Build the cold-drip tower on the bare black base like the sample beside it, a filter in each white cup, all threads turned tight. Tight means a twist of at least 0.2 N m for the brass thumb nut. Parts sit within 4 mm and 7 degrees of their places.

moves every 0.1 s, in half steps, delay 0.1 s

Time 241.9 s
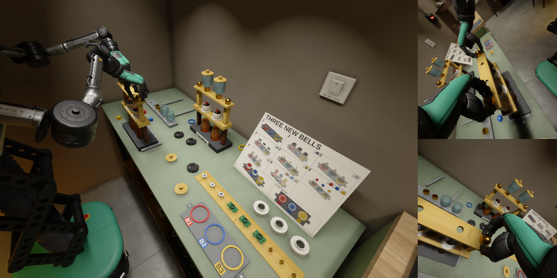C539 R427598444502600500582498557022t515528624i524565626m507564626r491540559l479539553e420570347 L391597488500600501427500569021t516471625i524436625m506434625r490459558l478460552e299568481

R499498497497386501500t500498500i500503500m500503500 L499498497501388498500t500502500i500497500m500497500
R501500498497386501500t500495500i500504500m500505500r500500502l500500502 L501498498501388498500t500506500i500493500m500495500r500500502l501500502
R502500501499386502500t500496500r500500504l500500503 L501500498499390497500t499505500i500495500m500497500r500500504l500500503e481510493
R502500501501388503500r500500503l501499503 L502500501499390497500m500499500r500501503l501501503
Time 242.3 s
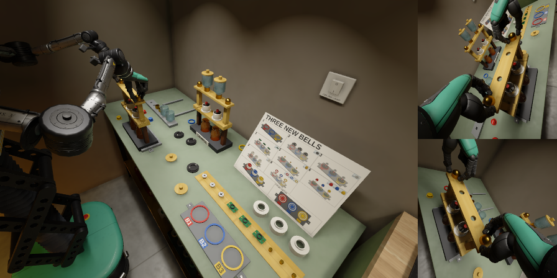C539 R427598443503600498518501598027t515526624i524568625m507568626r491539559l479539554e424566337 L390597488499600501400499498027t516474625i524432626m506430625r490459558l478460553e285568481

R500500500501386503500r500500502l500500502 L502500501501388498500r500500502l500500502
R497500501501406503500r500500502l500500502 L501498498501406498500r500500502l500500502
R497498501501448503500l500500502 L501498498500450500500r500500502l500500502
Rr500500502 Lr500500502
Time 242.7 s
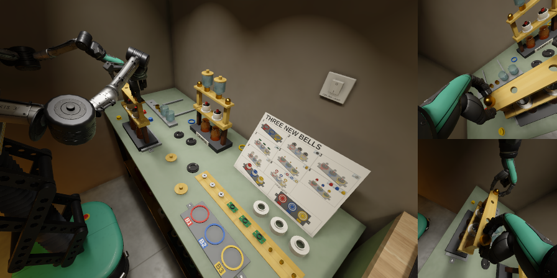C539 R427598444502600500445502583032t515523624i524570625m507570625r491539563l478539557e423564346 L390597488501600501429501429033t515477625i524429626m506429625r490459562l478460556e290573479

Rl501500502 L498500499499498502500r500500502l501500502
Rr499501501 Lr500500502
Rr499501501l500501501
Rt500505500i500495500m500495500 Lt500494500i500506500m500505500r500501502l500501501
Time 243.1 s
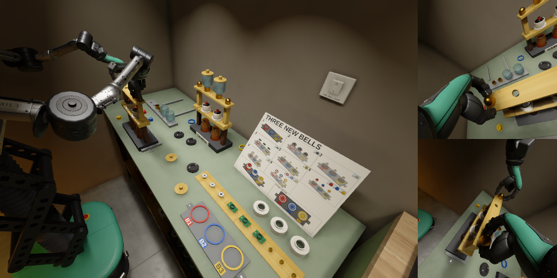C539 R427598444502600500439501579032t515523624i524570625m507570625r491539565l479539559e423563347 L390597488500600500434501425033t515477625i524429626m506429625r490459564l479460559e292574478

Rr500500501
Ri500495500m500494500 Lt500494500i500506500m500505500
Rt500504500i500495500m500494500 L500500500t500495500i500506500m500505500
Rt500504500i500495500m500494500 Lt500495500i500506500m500505500
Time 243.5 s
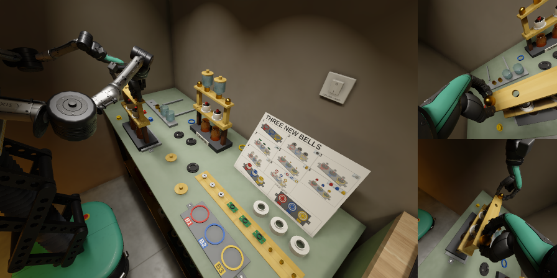C539 R427598444502600500439501579023t515527624i524566625m507566626r490540566l479539560e423563347 L390597488500600500434500425023t515472625i524435626m506434625r490460566l478461560e292574478

Rt500499500i500494500m500499500 Lt500499500i499502500m500501500
R500500500500522500500t501504499i499499499m499498498 L500500500500522500500t500494498i499502499m500501499r500500499l500500499
R502500501501564498500t501509498i499498499m499496498r500501498l500500498 L500500500499564502500t501489497i499504498m500503498r500500497l501500497
R503500499501596498500t502511498r500500497l501500497 L498500499501594503500t501487496i499506498m500505498
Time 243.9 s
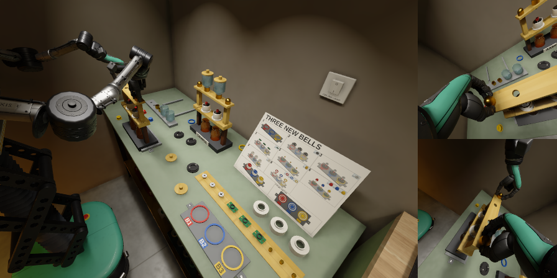C539 R427598444502600500444501583021t514526625i524562626m507563626r490540566l479539560e423564346 L391597488500600500430500429021t515472625i524437626m506435626r490460566l478461560e291573479

R499500497503608499500i499497499e502524456 L498498499500606500500t500489497r500500497l501499497
R500498500502610501500t502510497i499495498m500495498r500500497l501501497 L499498502498610499500t500489497i499507498m500506498r500500497l501499497
R502498501502612501500t501510497i499494498m500494498r500500497 L501500503498612499500r500500497
R504498501502616501500l500500498 L501500503498612499500r500500497l500500498
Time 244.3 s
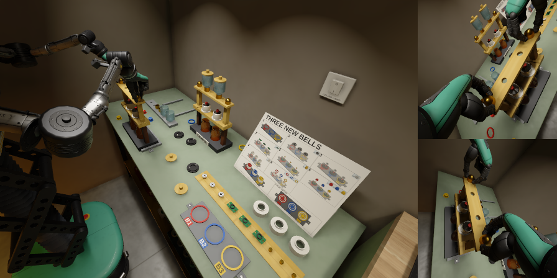C539 R427598443502600500514500599019t515529624i524564625m506563626r490540563l479540556e424568337 L390597488498600501400498494018t516470624i524437626m506435625r490460562l479461556e286569481

R501498503502616501500r500500497l500500498 L500500500498614499500r500500497l500500498
R499498502500602500500t501507498i499496499m500497498r500500499e480500565 L501500498498600499500t500493498i499504499m500504499r500500499
R498498499501560498500t500502500i500499500m500499500r500500501l500500501 L501500498501558498500t500498500i500501500m500501500r500500501l500500501
R500498500499506497500t501500500i500501500m500501500 L501500498501506498500t500501500i500499500m500499500
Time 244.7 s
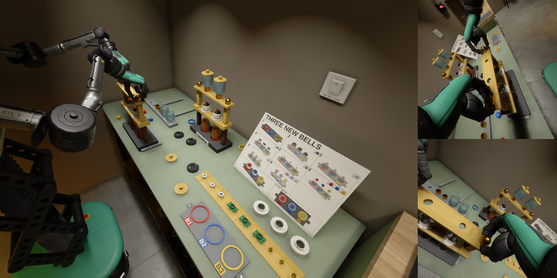C539 R427598444501600500580499560019t514529624i524563625m506563625r490540560l479540554e421570346 L390597488500600500426500567019t516470624i524437626m506436625r491460559l479460553e299568481

R499498497498446499500t501499500i500502500m500501500 L498500499502448501500t500501500i500498500m500498500
R499498497497406501500t501498500i500503500m500502500 L498498499502406501500t500501500i500497500m500497500
R499500497497388501500t500498500i500503500m500503500 L498498499501388498500t500502500i500497500m500497500
R500500500498384499500t500495500i500505500m500507500r500500501l501500501 L501496498499386497500t500506500i500493500m500495500r500500502l501500501
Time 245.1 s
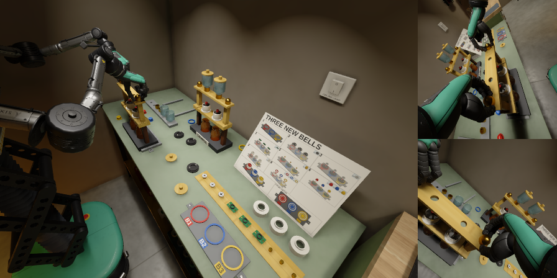C539 R427598444502600499561499579023t515527624i524566625m506564626r490540561l478540555e422569341 L390597488499600501410498544023t516472625i524435626m506434625r491460561l479460555e292569481

R500500500500386500500t500497500r500500502l500500502 L501498498499390497500t500505500i500495500m500497500r500500503l500500502
R500498500501388503500t500504500i500496500m500495500r500500505l500499504 L501500498501392498500t499494500i499506500m500504500r499499505l500501505
R502498501500386504500i500495500m500494500 L500500500501390498500t499493500i499506500
R499498502501396503500i500495500 L502500501501396498500i499507500
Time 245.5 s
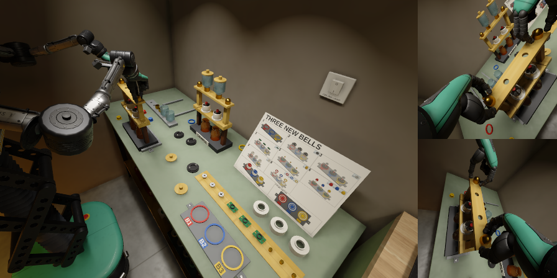C539 R427598443503600499484501599030t515524624i524569626m506569626r490540564l478540557e424566339 L390597488499600501406500465030t516476625i524430626m506431625r490460564l479461557e285569480

R497500501501436503500t500505500i500494500m500500499 L502498501500436500500t500499500m500505500r500500501
Rt500499500 Lt501495499i500503499m500502499
Rt500501500i500499500m500498500 L498500499499496502500t501491497i500504498m500503498r500500498l500499498
Rt500506498i499498498m500496499r500500499l501500499 Lt502486496i500505498m500504498r500500497l501500497
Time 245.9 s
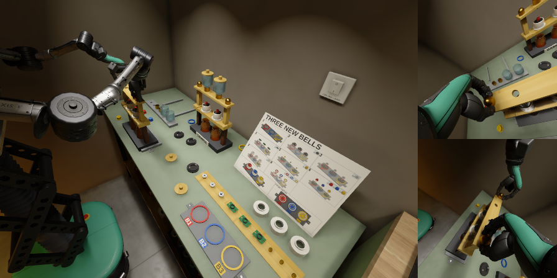C539 R427598444502600500439501580021t515528625i524563626m506565625r490540566l478539559e423564347 L391597488500600501434501425021t515472625i523437626m506435626r490460566l479461560e292573479

Rt501512497i499497498m500494498r500500497l501500497 Lm500505498l501499497
R502500501500510500500t501509498m500496499 L500498500500510500500i499506499r500500497l501499497
R502498501501550498500m500496499r500500497 L500498500500550500500t501489497m500506498r500500497
R500498500501588498500t501509498i499496499r500500497l501500497e514506441 L498498499500588500500l500500498
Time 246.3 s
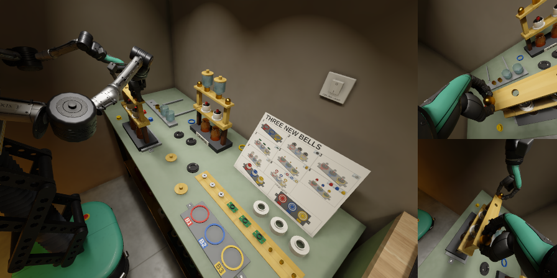C539 R427598444502600500442501581020t515528624i524563625m506563625r490540564l479539557e423564347 L390597488500600500432500427018t515469624i524437625m506435625r490460563l479460557e291573479

R497498497501606498500m500495498r500500497e505518448 L497498501500604500500t500490497i499505498m500505498r500500497l500500498
R499498497502610501500t501511497i499495499m500494498r500500497 L497498501500608500500t500489497i499506498l500500498
R502498501504612501500r500500497l500500498 L499498502500610500500r500499497l500499498
R503498503502614501500 L501500503500614500500r500499497l500499498
